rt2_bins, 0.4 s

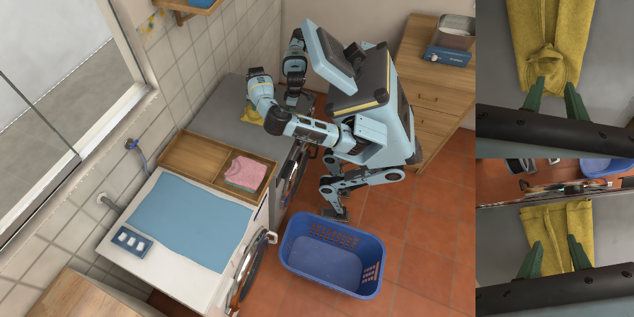R 371 18 927, -1 0 -100, 6 100 0, 40. L 563 25 934, 5 -2 -100, 25 97 0, 32. Base. Camera 244 1070 2023, 24 -53 -82, -95 -28 -10

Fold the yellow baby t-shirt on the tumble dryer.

0 128 128 128 128 128 128 163 128 128 130 128 128 127 171 128 128 128
